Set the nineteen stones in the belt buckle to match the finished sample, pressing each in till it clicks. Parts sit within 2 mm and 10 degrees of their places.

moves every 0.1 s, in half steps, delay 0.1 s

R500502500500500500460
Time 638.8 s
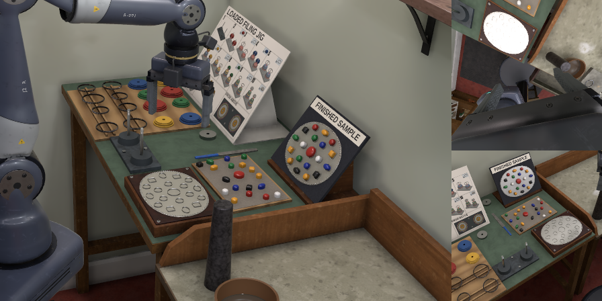C529 R485674599501600500592499462110e413597561

R510510508500506500460
R526516519501514502460
R546522537501518502460
R565528552500518500460
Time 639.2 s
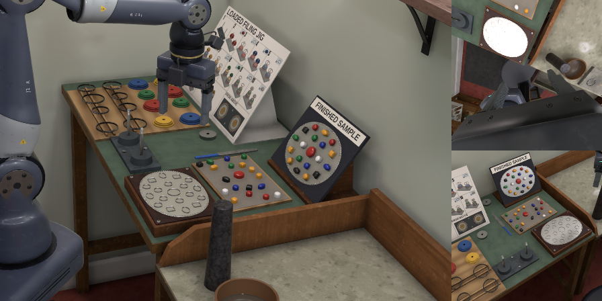C529 R489675602500600500590500455081e416598563

R577534560500520500460
R581540563500520500460
R579542564500520500465
R576544561501520497500
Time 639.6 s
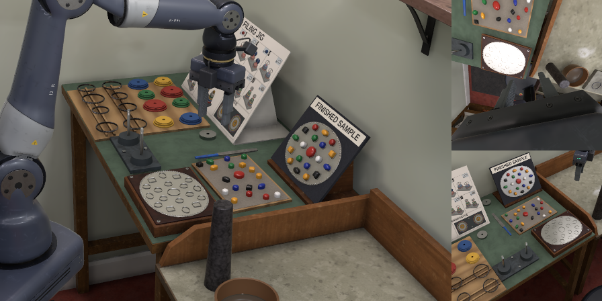C529 R506681615499600500582500443045e433602573

R575550560501520497500
R573554558502518499500
R573560558502518499500
R570564556502520499500
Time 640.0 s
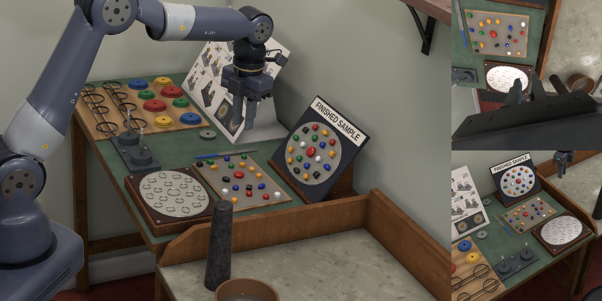C529 R522691628500600500573500432024e450612585

R565570552500520500500
R560576548500520500500
R554584542501520497500
R549590538501520497500
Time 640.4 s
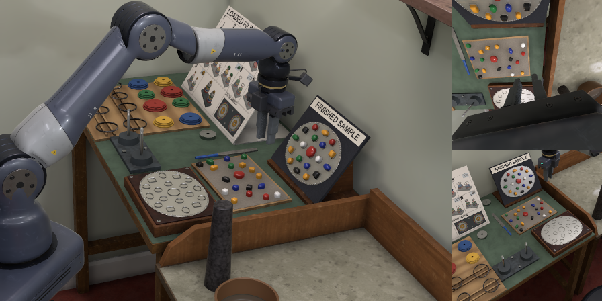C529 R536705639499600499562500421024e465627595

R541598531502520499500
R532602525502518499500
R522598517501518497500
R514586510501520497500
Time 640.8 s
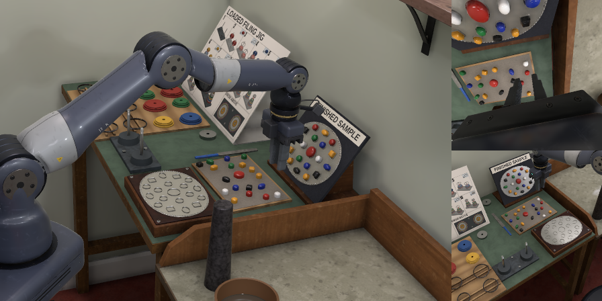C529 R545726646499600500550500413024e475644602

R506568506502516499500
R501548502500510500500
R499524498500506500500
R499508498
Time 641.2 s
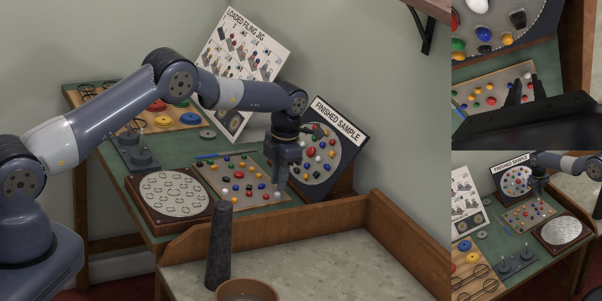C529 R546739647500600499541500409024e479654605

R499502498
hold
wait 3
R496500498
hold
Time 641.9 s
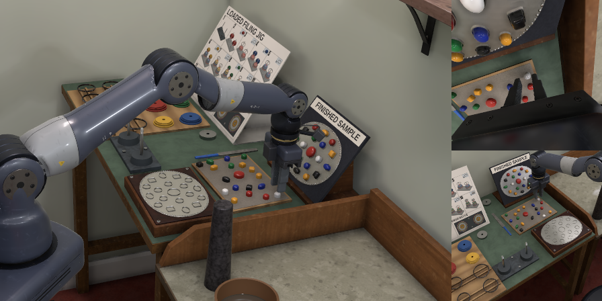C529 R546740647500600500540500408024e479654605

hold
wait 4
R501516497
R503528498
R502526499
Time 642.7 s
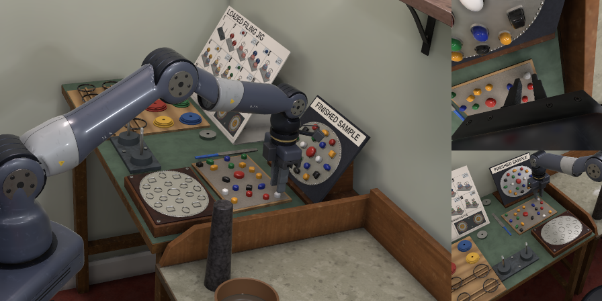C529 R546741647500600500540500408024e479654605

R499514498
R499506498
hold
hold
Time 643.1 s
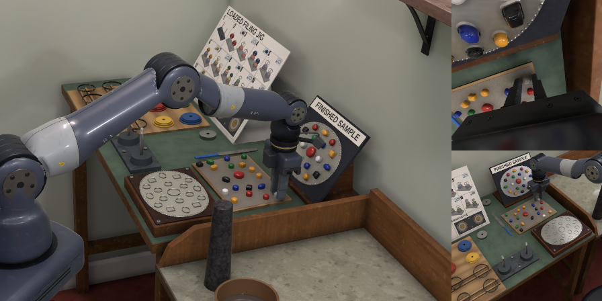C529 R547744647500600500540500408024e480656605

R497500499500500500476
hold
hold
hold
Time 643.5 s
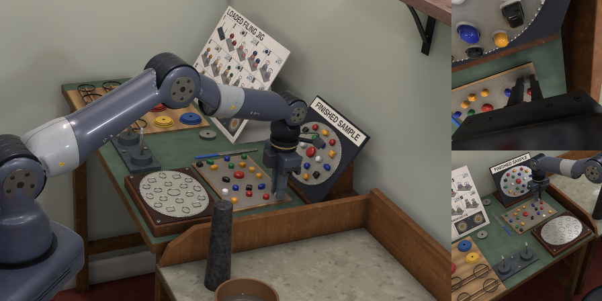C529 R547744647500600500540500408015e480656605

R499498498
R499484498
R496470498
R474466488
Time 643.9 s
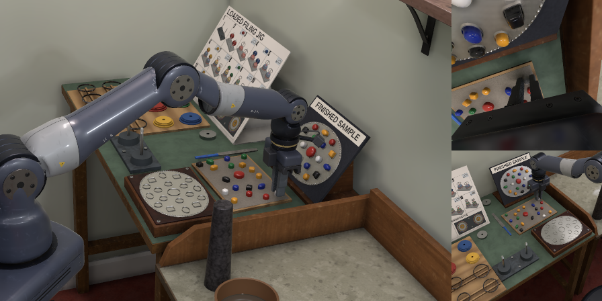C529 R547742647500600500540500408015e480656605

R446468477
R423468470
R410474464
R403480461500500500500
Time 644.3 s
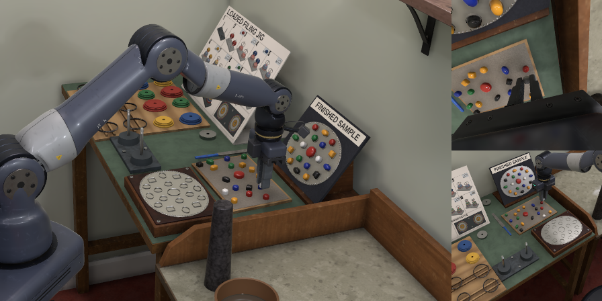C529 R534735642500600500540500408015e473641602

R402486459
R402492459
R400496460
R400504460
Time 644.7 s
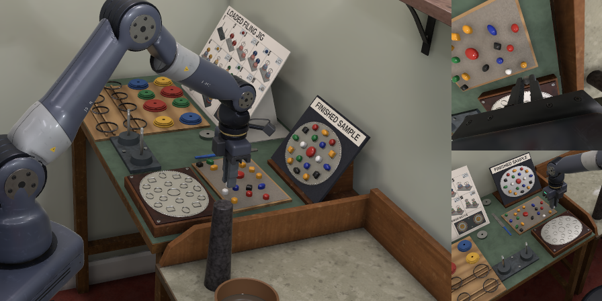C529 R513732634501600500540500408015e460623596

R405506460
R412508465
R426510468
R449514478
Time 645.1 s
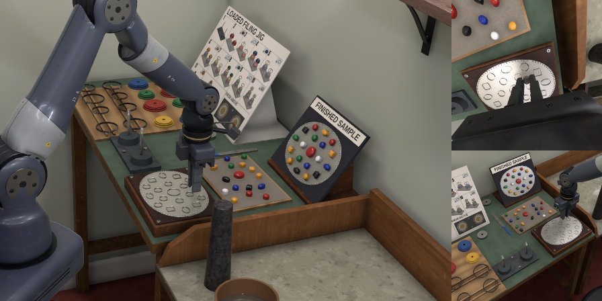C529 R493732626500600500540500408015e449613591

R471518487
R487514494
hold
hold
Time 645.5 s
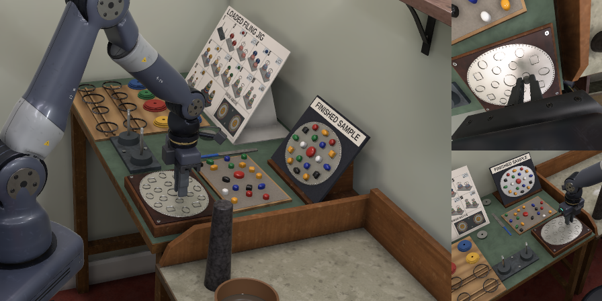C529 R487734624500600500540500408015e446611590

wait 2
R500508500
R500512500
R502512499
R502510499
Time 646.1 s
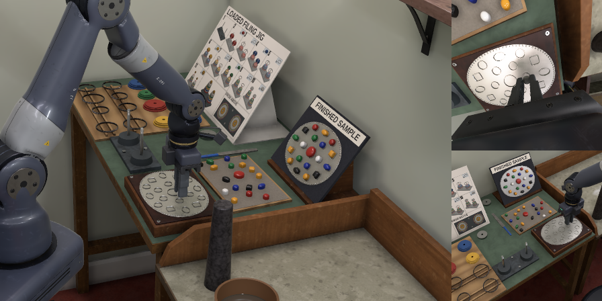C529 R488734624500600500540500408015e446611590

hold
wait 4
R496514500
R493522500
R496524500
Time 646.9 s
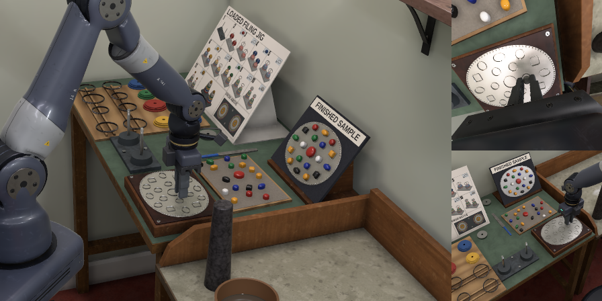C529 R488735624500600500540500408015e446612591

R500520500
R499518498
R499516498
R499516498
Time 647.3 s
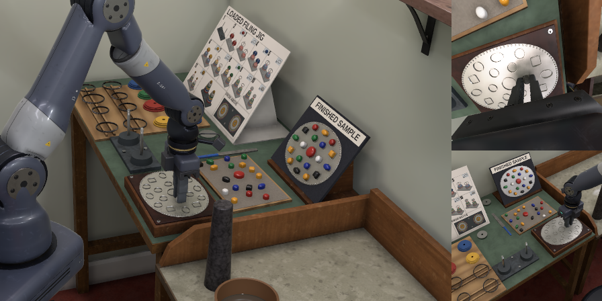C529 R487738624500600500540500408015e448613592

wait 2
R499512498
R499510498500500500514
R499510498500500500506
hold
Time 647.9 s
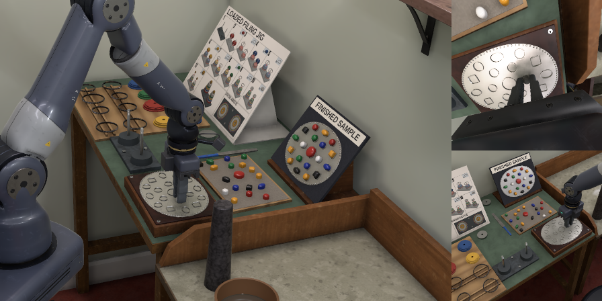C529 R487738624500600500540500408020e448613592

hold
R500504500
R500492500
R502480503
R517484520
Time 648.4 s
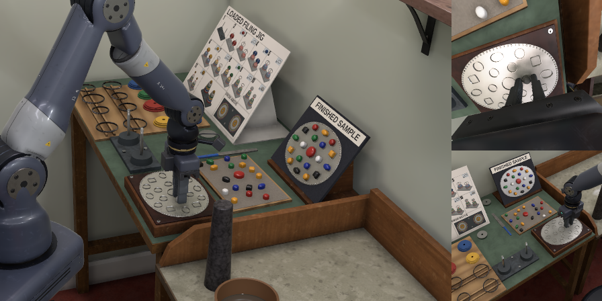C529 R487737624500600500540500408021e447613591

R533496543
R547504560
R556506571500500500515
R560508574
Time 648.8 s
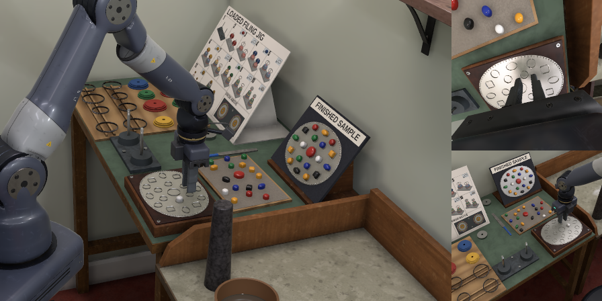C529 R494734632500600500540500408021e449615595

R559510576
R558510575
R558514575
R558518575
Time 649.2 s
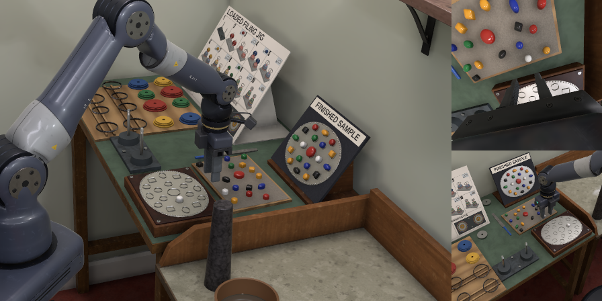C529 R507734649500600500540500408036e457626604

R557524573
R550528561
R539530549
R525522534
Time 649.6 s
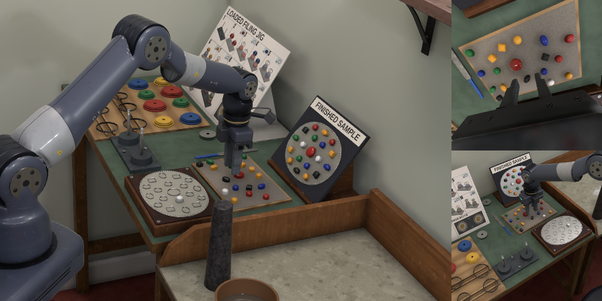C529 R519738664500600500540500408036e465642613

R515516521
hold
R501502502
hold
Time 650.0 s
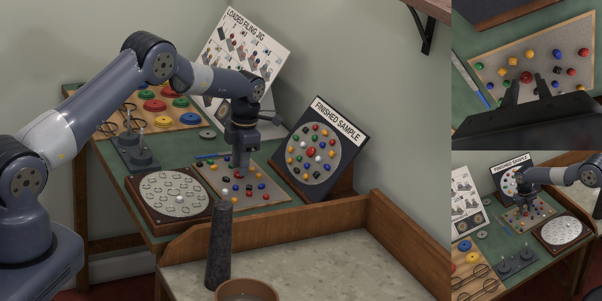C529 R523742669500600500540500408036e467649616

hold
R499502498
hold
R499498498
R499496498
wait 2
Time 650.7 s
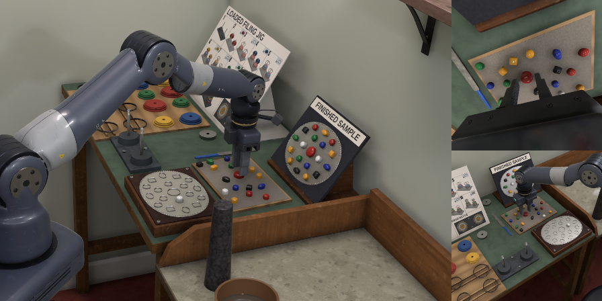C529 R523741669500600500540500408036e467649616

R499510498
R499518498
R499518498
R499510498
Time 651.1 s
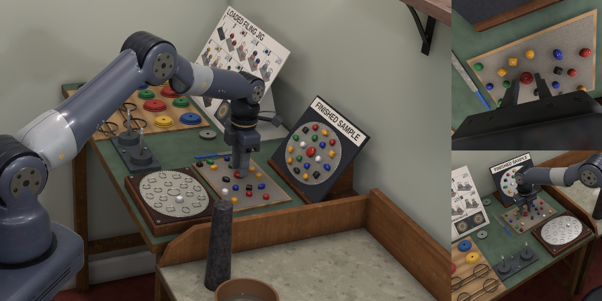C529 R523743669500600500540500408036e467650616

R499504498
hold
R499500498500500500465
hold
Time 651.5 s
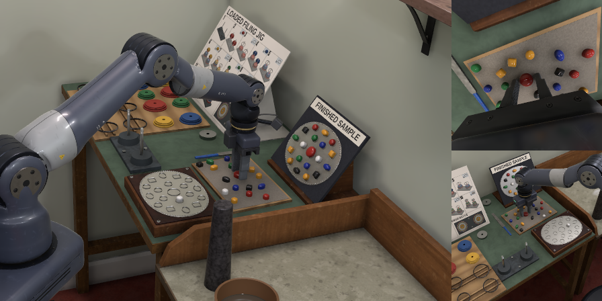C529 R523744669500600500540500408036e468651617

hold
hold
R499498498
R499486498
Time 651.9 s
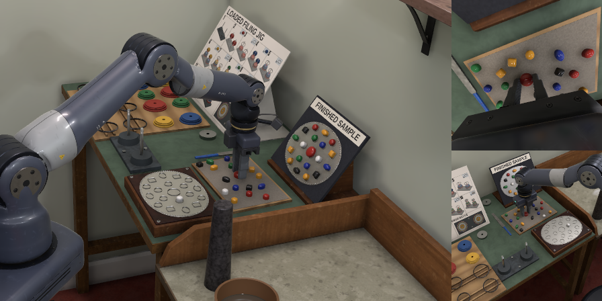C529 R523744669500600500540500408026e468651617

R495472496
R478464480
R457462461
R439466444
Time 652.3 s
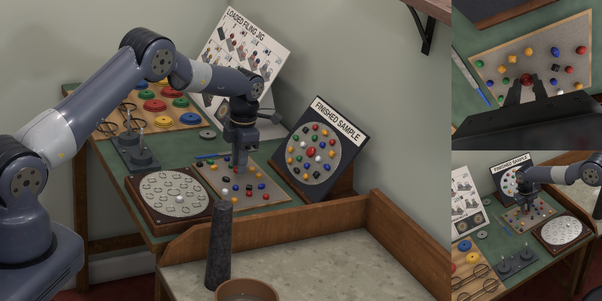C529 R521739667500600500540500408026e466645615

R427474432
R422482426
R420490427
R420496427
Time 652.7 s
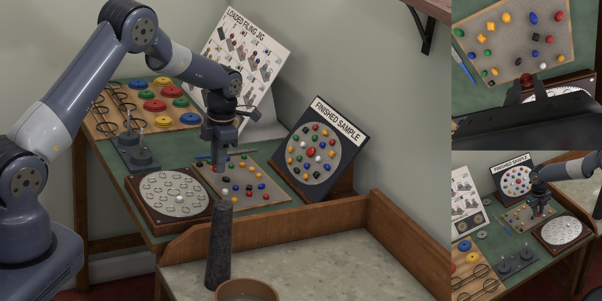C529 R507733654500600501540500408026e456627606

R422500426
R427502432
R438510442
R456514459
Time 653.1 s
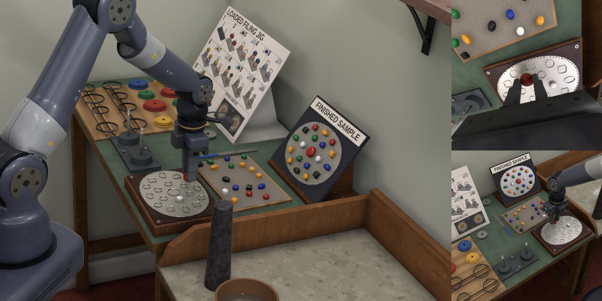C529 R490732639500600501540500408026e447615597

R475518475
R490514487
R497510495
hold
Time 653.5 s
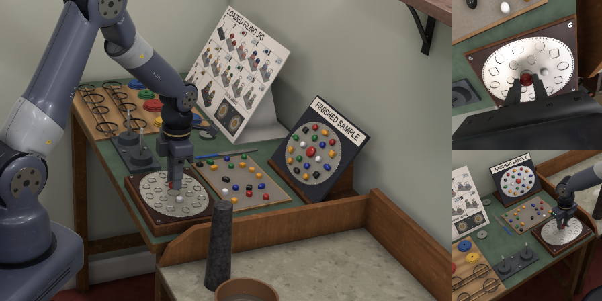C529 R483734633500600500540500408026e444612595

hold
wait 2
R500508500
R500510500
hold
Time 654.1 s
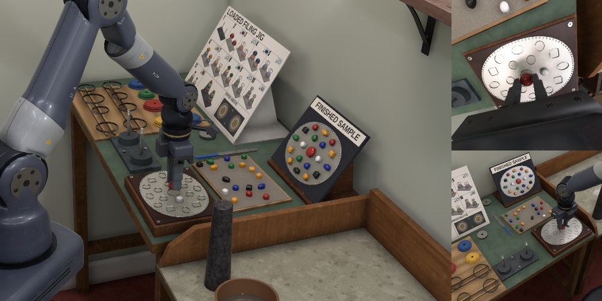C529 R483734633500600500540500408026e444613595

hold
R499514498
R499520498
R499524498
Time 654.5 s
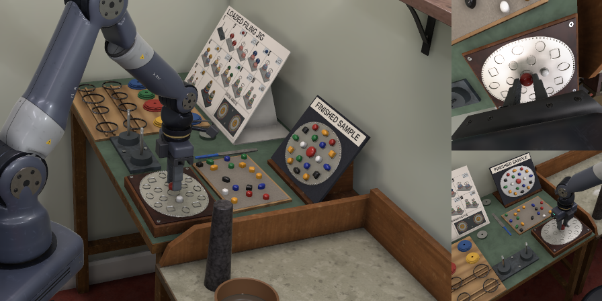C529 R483735633500600500540500408026e444613595

R499520498
R499518498
R499516498
R499516498
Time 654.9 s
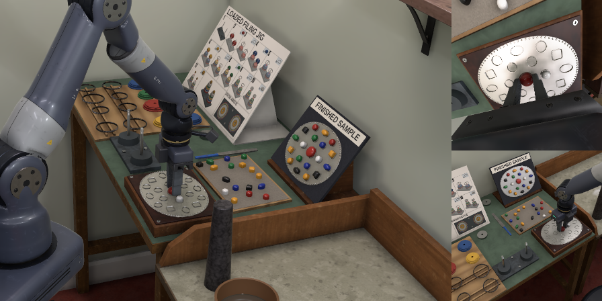C529 R483738633500600500540500408026e446614596

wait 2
R499514498
R499512498500500500514
R499510498500500500506
hold
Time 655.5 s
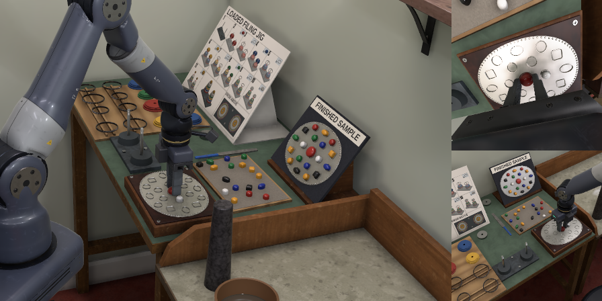C529 R483738633500600500540500408031e446614596

hold
R502504499
R502492499
R506482501
R528484515
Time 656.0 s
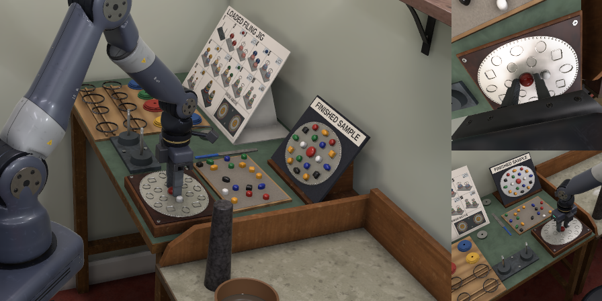C529 R483737633500600500540500408032e445614596

R556494529
R579504540
R590508548500500500491
R596512549
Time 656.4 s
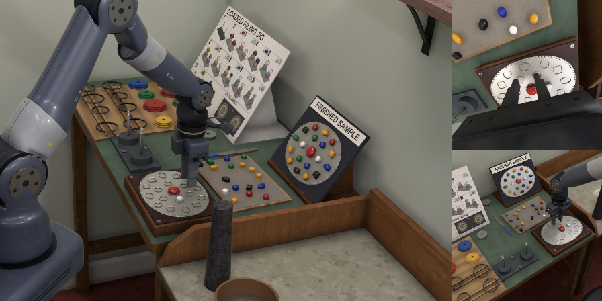C529 R494734639500600500540500408032e450617598

R595516547
R583526543
R569534535
R544536522
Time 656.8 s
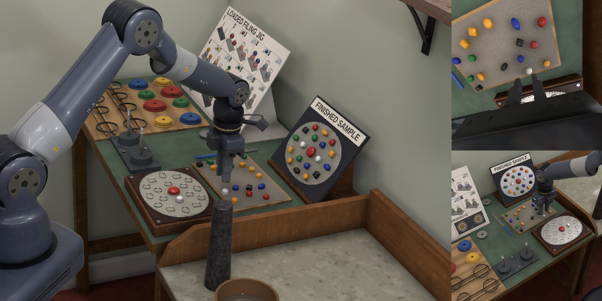C529 R514736649500600500540500408023e462630605

R523530511
R509514504
R501504502
hold
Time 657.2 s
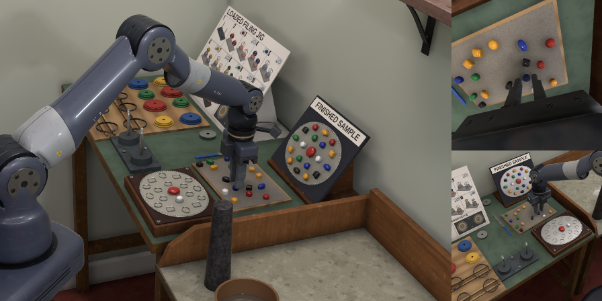C529 R521742652500600500540500408023e466638608

hold
R499502498
hold
R499498498
R499496498
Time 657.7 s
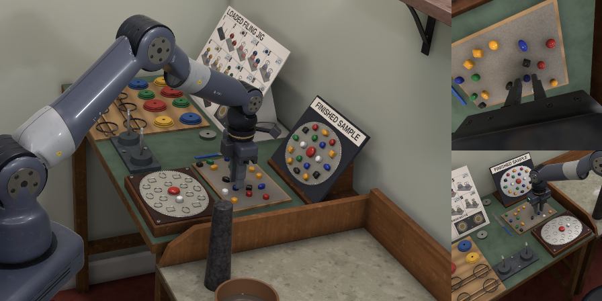C529 R521742652500600500540500408023e466638608

hold
hold
R499510498
R498518497
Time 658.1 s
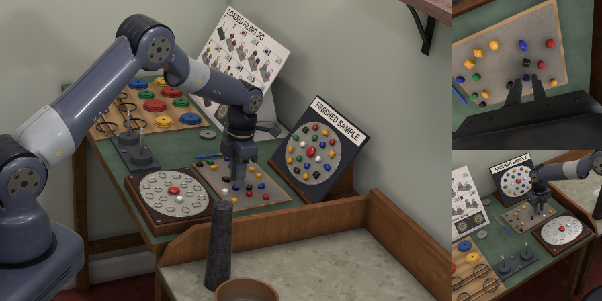C529 R521742652500600500540500408023e466638608

R498516497
R499510498
hold
hold
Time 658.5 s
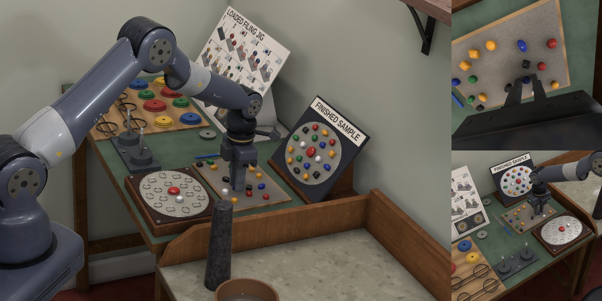C529 R521744652500600500540500408023e467639608

R499500498500498500477
hold
R499502498500500500500
hold
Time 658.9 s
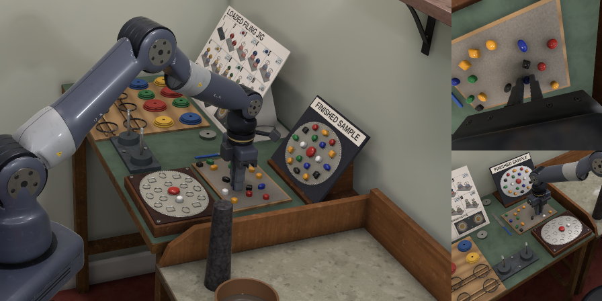C529 R521744652500600500541500409015e467639608

R499498498
R499486498
R496470498
R483460487
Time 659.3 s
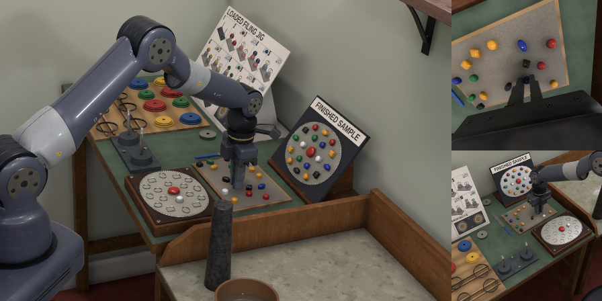C529 R521742652500600500540500409015e467639608

R465458474
R444466459
R431474449
R425484443
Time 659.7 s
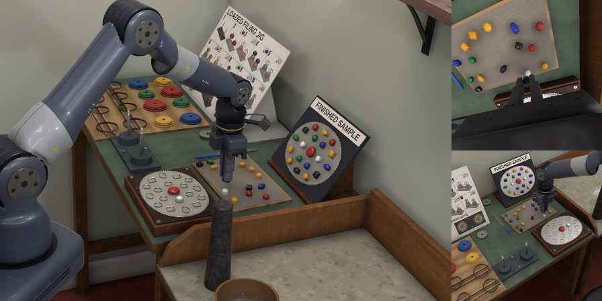C529 R512734646500600500540500409015e461629603

R425494443
R432502450
R444510459
R463516471
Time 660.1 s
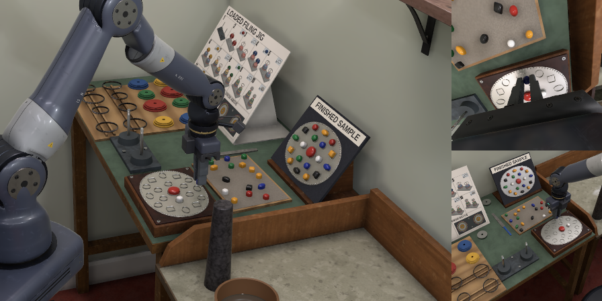C529 R497732635500600500541500409015e451617596

R480516482
R490512492
hold
hold
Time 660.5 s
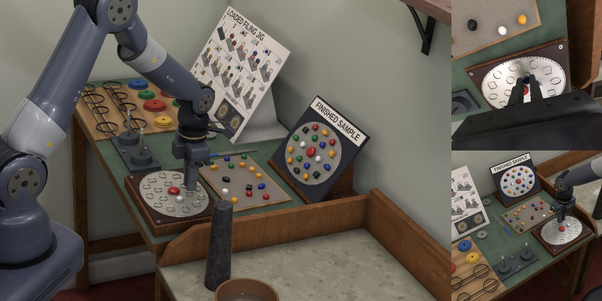C529 R493734632500600500541500409015e449615594

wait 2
R500508500
R500510500
R500510500
hold
